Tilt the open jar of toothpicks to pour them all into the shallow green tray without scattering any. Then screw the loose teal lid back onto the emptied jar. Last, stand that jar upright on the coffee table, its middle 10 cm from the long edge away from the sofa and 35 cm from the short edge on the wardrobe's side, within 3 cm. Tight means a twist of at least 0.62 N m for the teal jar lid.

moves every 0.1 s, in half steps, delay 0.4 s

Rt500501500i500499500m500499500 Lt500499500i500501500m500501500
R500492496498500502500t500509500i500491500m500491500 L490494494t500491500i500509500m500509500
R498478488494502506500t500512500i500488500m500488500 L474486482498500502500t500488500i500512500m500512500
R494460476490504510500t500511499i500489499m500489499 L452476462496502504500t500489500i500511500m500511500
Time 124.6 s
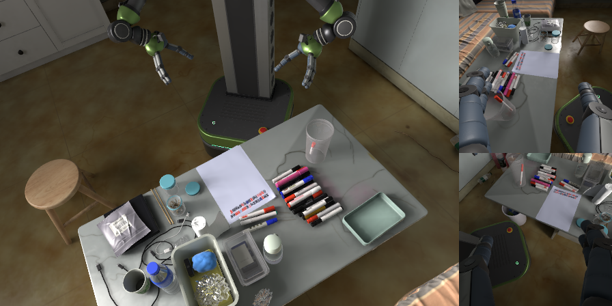C555 R427703487560570462448497414126t500425646i512574647m488574647e428621556 L531710472439554442439516578126t500575645i512426647m488426647e519621524

R492442464486504514500t500510499i500490499m500490499 L430464443494502506500t500489500i500511500m500511500
R490428456482506516500t500511500i500489500m500489500 L415456433494502508500t500489500i500511500m500511500
R490422452480506518500t500512500i500488500m500488500 L407450427496502510500t500489500i500511500m500511500
R488420452480506518500t500506501i500496501m500496501 L405446427496502510500t500489500i500511500m500511500
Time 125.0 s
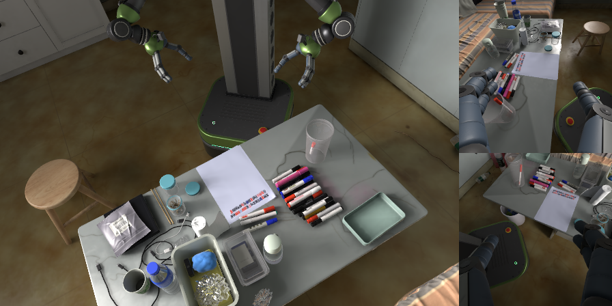C555 R427701486558571460448495415111t500435646i512563647m488563647e428621556 L528708470439554442439516578112t500565646i512436647m488436647e518621525

R486420450480506518500t500516500i500488500m500488500 L405442427496502510500t500497500i500502500m500502500
R486422450480506516500t500503500i500497500m500497500 L405440427496502508500t500486499i500511500m500511500
R484422450478506516500t500513498i500489499m500489499 L405440427496502508500t500499500i500501500m500501500
R484422452478506516500t500495500i500502500m500502500 L407438427496504508500t500486498i500512499m500512499
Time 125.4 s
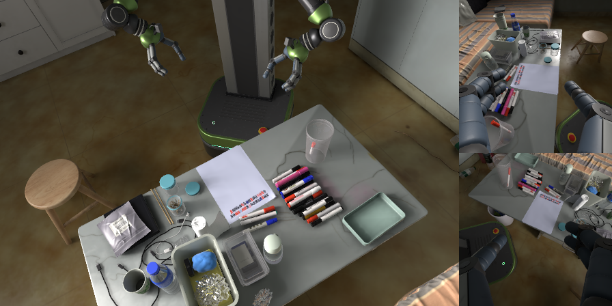C555 R425689478550572451446481418084t500449646i512550647m488550647e430621561 L514701458436550442440515578085t500552646i512449647m488449647e517620531

R482422452478506516500 L407434429498504508500t500502500i500499500m500499500
R482422452480508516500t500493500i500505500m500505500 L409432429498504508500t500503500
R480422452480508514500 L409430429498504508500i500496500m500496500
R480422454480508514500 L409430431500506508500
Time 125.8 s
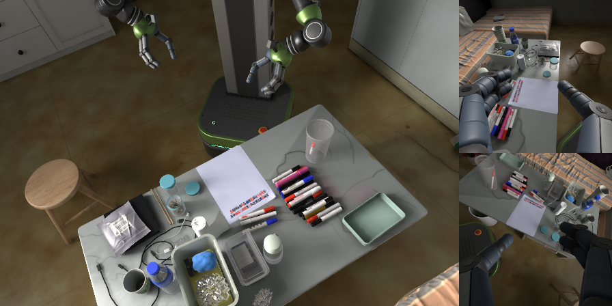C555 R422676469541570441446466423065t500459645i512542647m488542647e431620563 L498692446434547442440514579070t500543646i512457647m488457647e522620535

R478422454478508514500 L409426431500506508500
R478422454478508514500 L411426431500506506500
R476422454478508514500 L413424433502506506500
R476422456478508514500 L412422435502506506500
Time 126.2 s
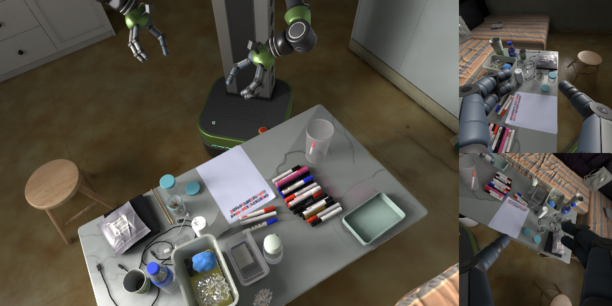C555 R419663461532566432447453430077t500452645i512546647m488546647e431620564 L483681434431544443442512580071t500544646i512457647m488457647e528621532

R474422456478508512500 L412422435502506506500
R474422456480508512500 L414422437502506506500
R472422456480510512500 L414420437504506504500
R472424456480510512500 L416418439504506504500
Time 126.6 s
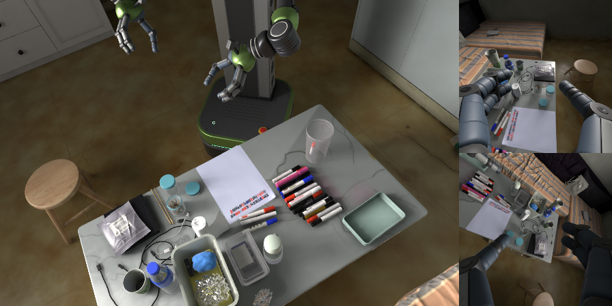C555 R415649452523559423448440439077t500452645i512547647m488547647e429621562 L468668422427542446444510582071t500545646i512456647m488456647e529622522

R470424458478510512500 L416416439504508504500
R470424458480510512500 L418416439506508504500
R470422458480510510500 L418414439506508504500
R472430462482510508500 L426422447506506504500
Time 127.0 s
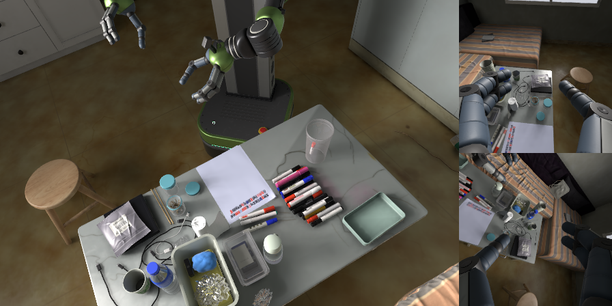C555 R410636444515551415450430449077t500452645i512547647m488547647e427621558 L453655411424541449447507584071t500545646i512456647m488456647e527621509

R476442468484508508500 L436434456504506504500
R482456478486506506500 L452450470
R488468484490504504500 L468462478502502502500
R494478492 L482474488
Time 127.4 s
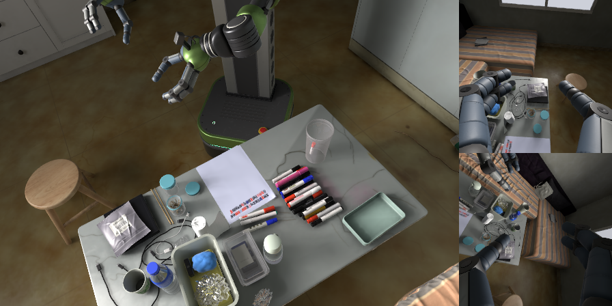C555 R405623437507541409452422460077t500452645i512547647m488547647e425622553 L439641400421541454451503587071t500545645i512456647m488456647e521618494

R498488498498502502500
hold
L500498500
hold
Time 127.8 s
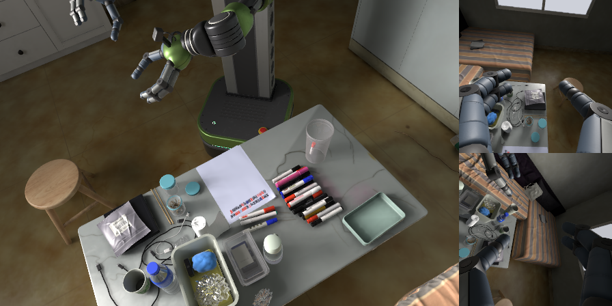C555 R401616432503535406453418468077t500452645i512547647m488547647e423622549 L431633394420541456452500588071t500545646i512456647m488456647e516615484

L500498502
hold
hold
L502498504
R502498504
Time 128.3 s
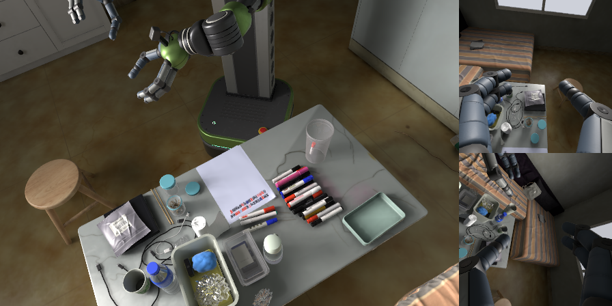C555 R401615432502535406454417468077t500452645i512547647m488547647e423622548 L430632394420541456452500588071t500545646i512456647m488456647e515614483

L502498504
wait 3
R502502502 L500502502
R502508502e500510498 L502508502e498508496
R502516502e500520498 L502516502e498518496
R500526502e498530498 L502524502e498528496
R500532502e498536498 L500532502e498534496
R500540502e498544498 L500540502e498542496
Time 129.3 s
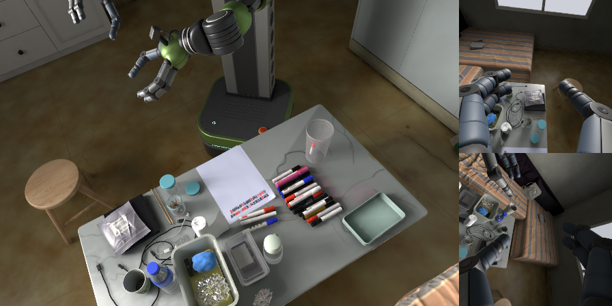C555 R401615432502535406454417468077t500452645i512547647m488547647e423622549 L430632394420541456452500588071t500545646i512456647m488456647e515614483

R500548502e500550498 L500548502e498548496
R502556502e500552500 L502556502e500552496
R502562502e502554504 L502562502e500552498
R502562502e502552504 L502560502e500552498
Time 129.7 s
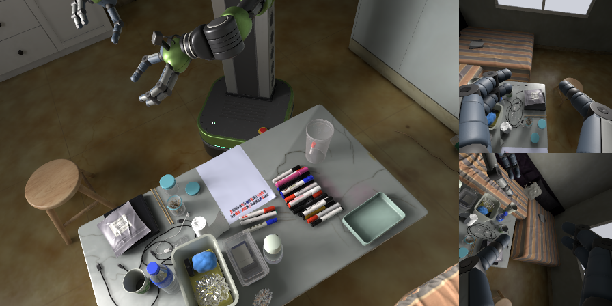C555 R401619432502535406454417468077t500452645i512547647m488547647e423626549 L430636394420541456452500588071t500545645i512456647m488456647e515618483

R500556502e500552500 L500554502e498550496
R500550502e500552498 L500550502e498550496
R500548502e498552498 L500548502e498550496
R502550502e500552498 L502550502e500550496
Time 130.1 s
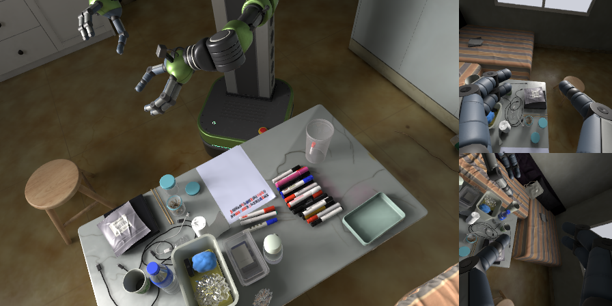C555 R401629432502535406454417468077t500452645i512547647m488547647e423634549 L430645394420541456452500588071t500545645i512456647m488456647e515627483

R502552502e500552498 L502552502e500550498
R502550502e500552498 L502550502e500550498
R502548502e498552498 L500548502e498550496
R500550502e498552498 L500548502e498550496
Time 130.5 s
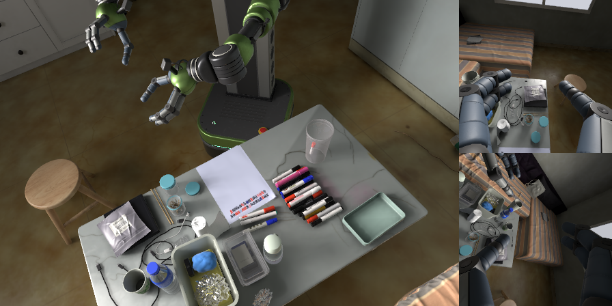C555 R401638432502535406454417468077t500452645i512547647m488547647e423643550 L430655394420541456452500588071t500545645i512456647m488456647e515635483

R500550500e498552498 L500550502e498550496
R500550500e498552498 L502550502e500550498
R502548502e500552498 L502548502e500550498
R502548502e500552498 L502548502e500550498
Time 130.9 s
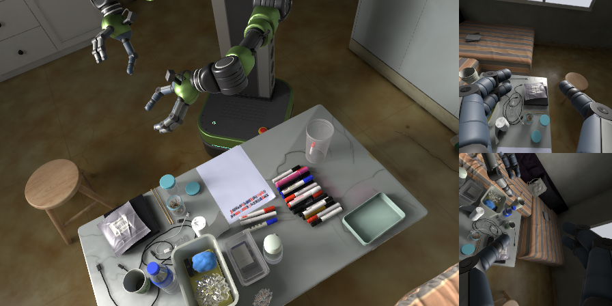C555 R401647432502535406454417468077t500452645i512547647m488547647e423652550 L430664394420541456452500588071t500545646i512456647m488456647e515644483

R502548502e500552498 L500548502e498550496
R500548502e500552498 L500548502e498550496
R500550502e500552498 L500548502e498550496
R500550502e500552498 L502550502e500550496
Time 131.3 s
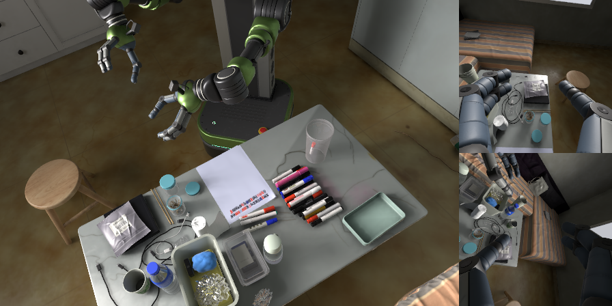C555 R401656432502535406454417468077t500452645i512547647m488547647e423660549 L430672394420541456452500588071t500545646i512456647m488456647e515653483

R500550502e500552498 L502550502e500550498
R502550502e500552498 L502550502e500550498
R502552502e500552500 L500552502e498550496
R502552502e500552500 L500552502e498550496
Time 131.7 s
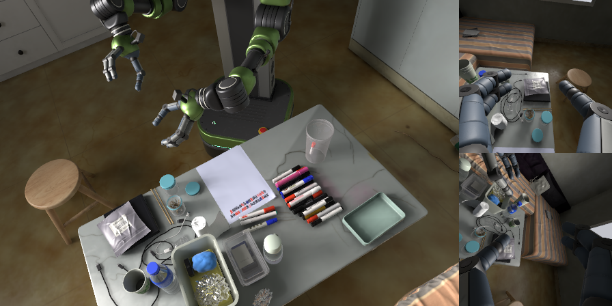C555 R401664432502535406454417468077t500452645i512547647m488547647e423669549 L430681394420541456452500588071t500545645i512456647m488456647e515661483

R500550502e500552498 L500550502e498550496
R500548502e498552498 L500548502e500550496
R500550502e500552498 L502550502e500550496
R502550500e500552498 L502548502e500550496
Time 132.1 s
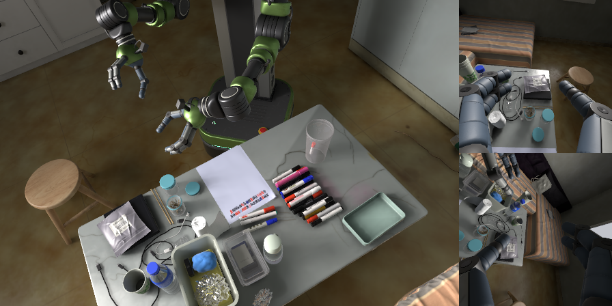C555 R401673432502535406454417468077t500452645i512547647m488547647e423678549 L430690394420541456452500588071t500545646i512456647m488456647e515670483

R502550500e500552500 L502550502e500550496
R502548502e500552498 L500548502e498550496
R500548502e500552498 L500548502e498550496
R500548502e500552498 L500548502e498550496
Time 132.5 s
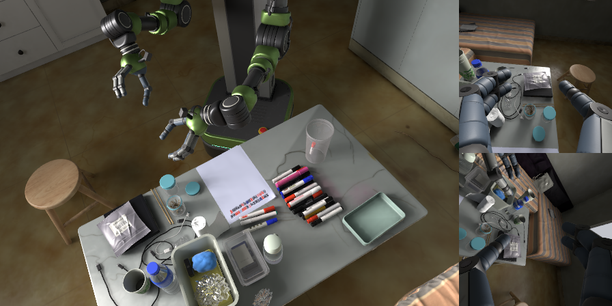C555 R401682432502535406454417468077t500452645i512547647m488547647e423686549 L430698394420541456452500588071t500545646i512456647m488456647e515679483

R500550502e500552500 L500550500e500550496
R500550502e500552498 L502550500e500550496
R500550502e500552498 L502550500e500550496
R500550500e500552498 L502550502e500550498
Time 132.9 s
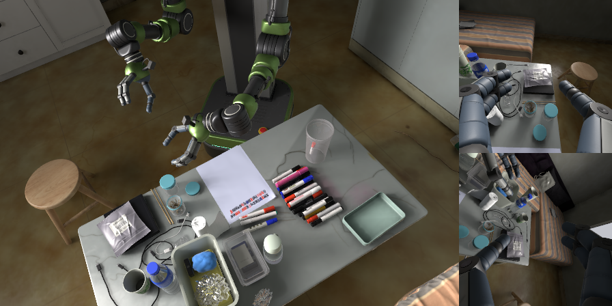C555 R401690432502535406454417468077t500452645i512547647m488547647e423695549 L430707394420541457452500588071t500545645i512456647m488456647e515688483

R502550500e500552500 L500550502e500550498
R502548500e500552498 L500548502e500550498
R502548502e500552500 L500548502e498550498
R500546502e498552498 L500544502e500550498
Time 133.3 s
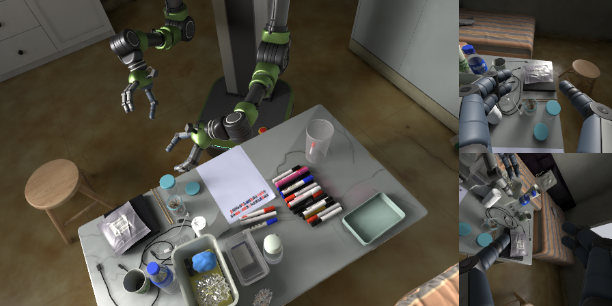C555 R401699432502535406454417468077t500452645i512547647m488547647e423704549 L430716394420541456452500588071t500545645i512456647m488456647e515696483

R500542502e498552496 L500540502e500550496
R500534502e498546494 L500534502e498546496
R500524502e498536496 L502526502e500534496
R500516502e498522498 L502516502e500520496
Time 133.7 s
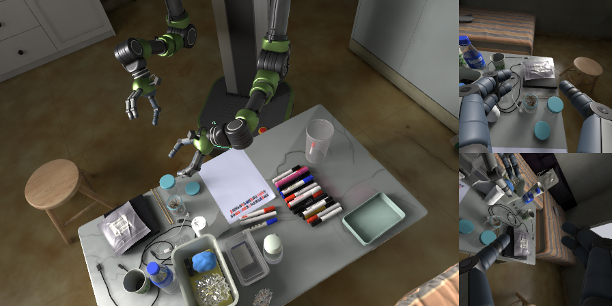C555 R401707432502535406454417468077t500452645i512547647m488547647e423712549 L430724394420541456452500588071t500545645i512456647m488456647e515705483

hold
hold
hold
L500502500
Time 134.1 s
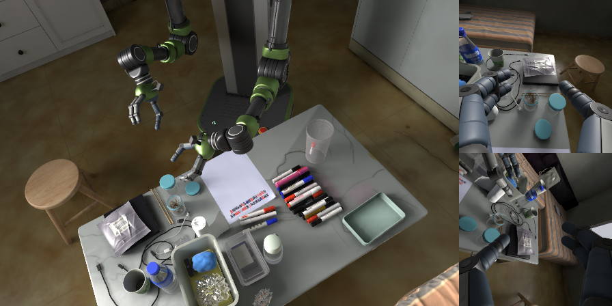C555 R401714432502535406454417468077t500452645i512547647m488547647e423720549 L430731394420541456452500588071t500545646i512456647m488456647e515713483

R502508500e500508500 L500508500e498506496
R502520500e500520500 L500520500e498520496
R502536500e500536500 L500534502e500536498
R500550502e500546502 L500550502e500546498
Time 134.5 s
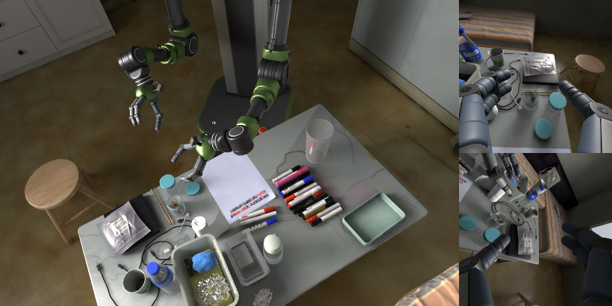C555 R401715432502535406454417468077t500452645i512547647m488547647e423722549 L430732394420541457452500588071t500545646i512456647m488456647e515714483

R500560502e502552504 L500560502e500550498
R500560502e502552504 L502562502e500552498
R500556502e502552502 L502556502e500552498
R500550500e500552500 L502550502e500552498
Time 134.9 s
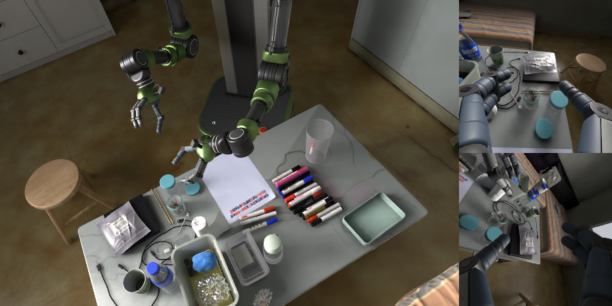C555 R401719432502535406454417468077t500452645i512547647m488547647e423724549 L430736394420541456452500588071t500545646i512456647m488456647e515717483

R502550500e500552498 L500548500e498550498
R502550500e500552498 L500548500e498550496
R502550502e500552500 L500550500e498550496
R500548502e500552500 L500548502e500552498
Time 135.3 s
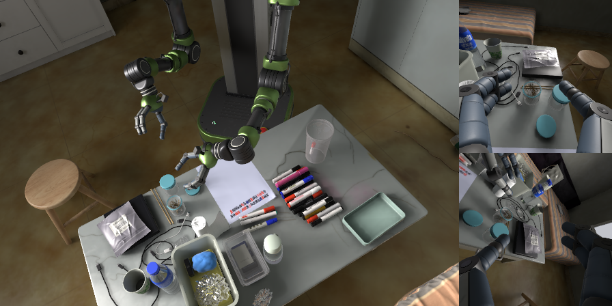C555 R401729432502535406454417468077t500452645i512547647m488547647e423733549 L430746394420541456452500588071t500545646i512456647m488456647e515725483

R500548502e500552498 L500548502e500552498
R500550502e500552498 L500550502e500552498
R500552500e500552500 L502552502e500552498
R500548500e500552498 L502548502e500550498
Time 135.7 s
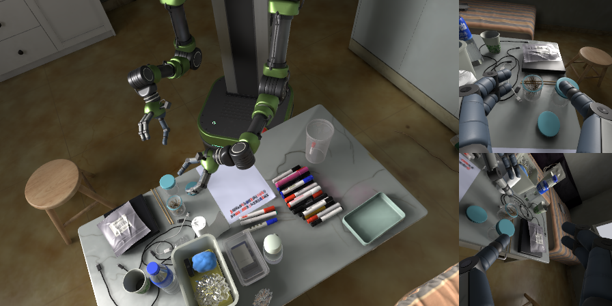C555 R401738432502535406454417468077t500452645i512547647m488547647e423742549 L430755394420541456452500588071t500545646i512456647m488456647e515734483

R500536500e496550494 L502536500e500550496
R500520502e498534494 L500520500e498534496
hold
hold
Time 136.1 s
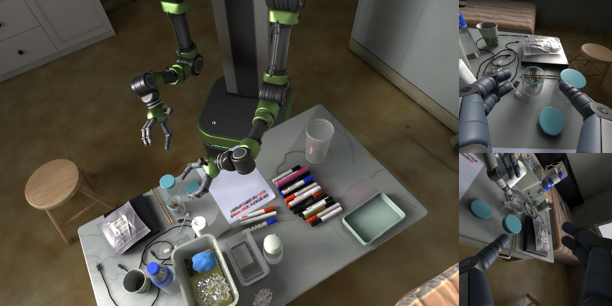C555 R401745432502535406454417468077t500452645i512547647m488547647e423750549 L430762394420541456452500588071t500545646i512456647m488456647e515743483

hold
R502500500498496508500 L494516498496500506500
R502500500498494516500 L484534492492500516500
R502500500500490526500 L470558484486502526500
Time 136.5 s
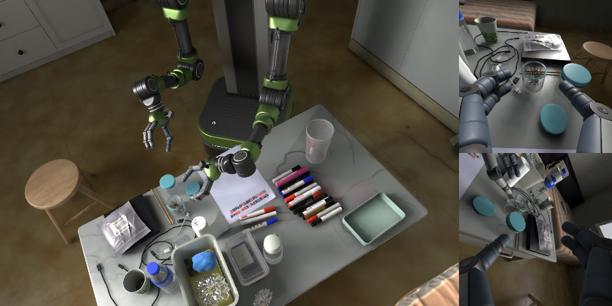C555 R401750432502535406454417469077t500452645i512547647m488547647e423757548 L430767394420541456452500588071t500545646i512456647m488456647e515749483

R500500502500488534500 L460574476482500534500
R500500502500486538500 L456576474484500532500
R500500502500486540500 L456564474486498526500
R500498502500486540500 L458544476
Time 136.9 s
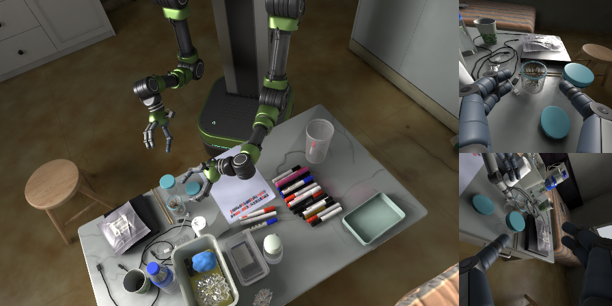C555 R401750432502534406459415468077t500452645i512547647m488547647e423757549 L428770393418535456453500588071t500545646i512456647m488456647e515749483

R500498502498486540500 L462530480
R502498500498486540500 L468518484498500502500
R502500500498486538500 L478510490
R502500500500486540500 L486504494
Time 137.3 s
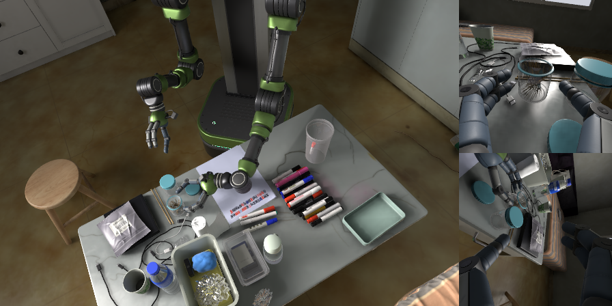C555 R401750432502534406481408466077t500452645i512547647m488547647e423757549 L420782389413516454453500588071t500545645i512456647m488456647e511745475

R500500502500486538500
R500498502500488534500
R500498502500490528500
R500500502500494518500
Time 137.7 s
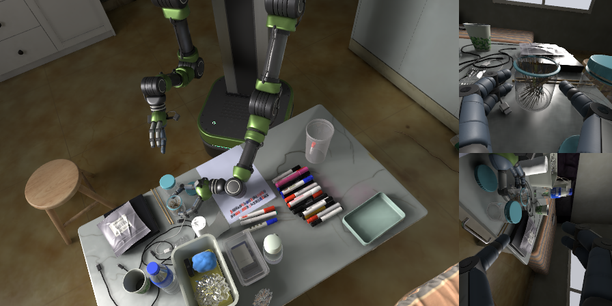C555 R401750432502534406506406466077t500452645i512547647m488547647e424757550 L415785386413514453453500588071t500545645i512456647m488456647e505738467

L502498502
hold
hold
R502498500
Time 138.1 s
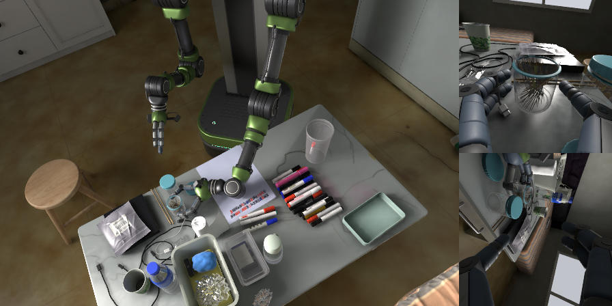C555 R401750432502535406526409467077t500452645i512547647m488547647e424757552 L415785386413514453453500588071t500545645i512456647m488456647e504737465

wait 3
R500498500 L500500500
L500500498
hold
hold
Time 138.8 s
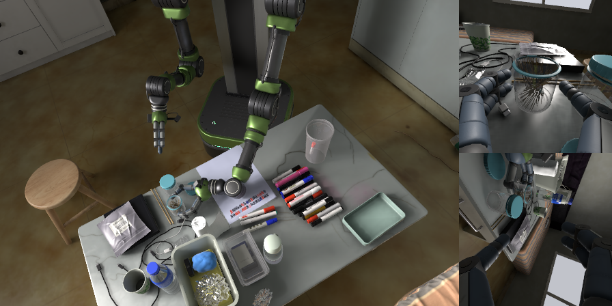C555 R401750432502534406528410467077t500452645i512547647m488547647e424757552 L415785386413514453453500588071t500545645i512456647m488456647e505737466

hold
Lt500496500i500504500m500504500
Lt500495500i500505500m500505500
Lt500495500i500505500m500505500
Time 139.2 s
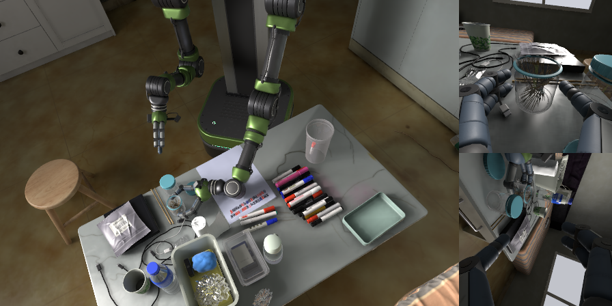C555 R401750432502534406528410467077t500452645i512547647m488547647e424757552 L415785385413514453453500588071t500545645i512456647m488456647e504737465

Lt500495500i500505500m500505500
Lt500495500i500505500m500505500
Lt500495500i500505500m500505500
Lt500495500i500505500m500505500
Lt500501500i500505500m500500499
Lt500494499i500504499m500505499
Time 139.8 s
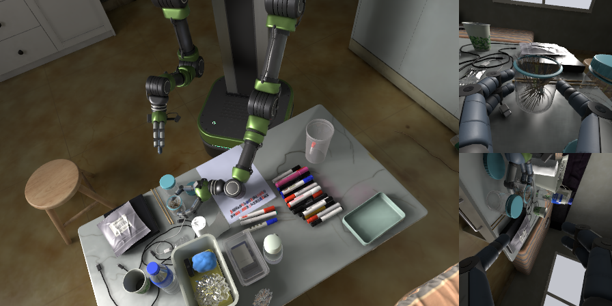C555 R401750432502534406528410467077t500452645i512547647m488547647e424757552 L415785385413514453453500588060t500539646i512462647m488462647e504737465

Lt500481495i500513497m500514497
Lt500470490i500521495m500522495
Lt500468489i500524494m500525494
Li500525493m500526493
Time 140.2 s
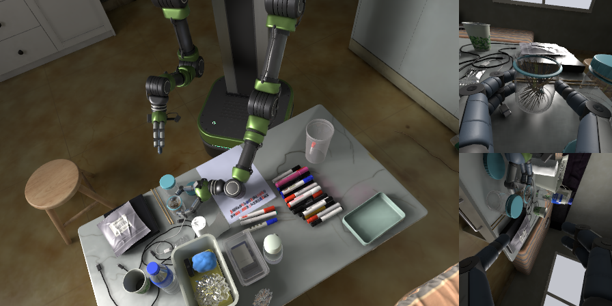C555 R401750432502534406528410467077t500452645i512547647m488547647e424757552 L415785385413514453453500588055t500537646i512466647m488464647e504737465

Lm500527493
hold
hold
R500496500 L500494502
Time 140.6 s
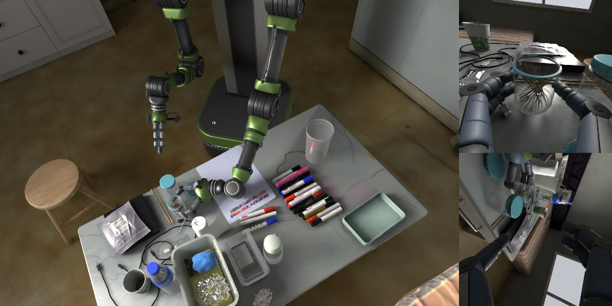C555 R401750432502534406528410467077t500452645i512547647m488547647e424757552 L415785385413514453453500588050t500533644i512467646m488465646e504737465

R500484500e500486500 L500482502e500486500
R500468502e500470500 L500466502e500468500
R502450502e500454500 L500448500e500454500
R502438502e498448494 L502436502e502454506
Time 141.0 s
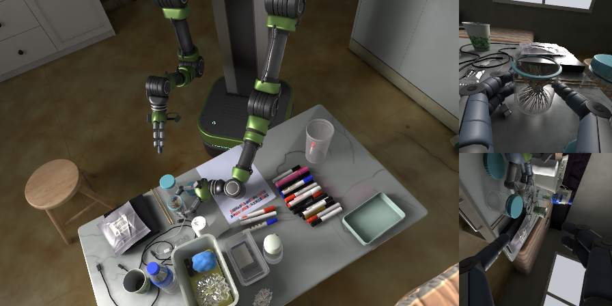C555 R401750432502534406528410467077t500452645i512547647m488547647e424757552 L415785385413514453453500588050t500533644i512467646m488465646e504737465

R502436500e498446494 L502434502e504452506
R500436500e498446494 L502436502e502450504
R500442500e500446498 L500442500e500444498
R500444502e500446500 L500446502e498444498
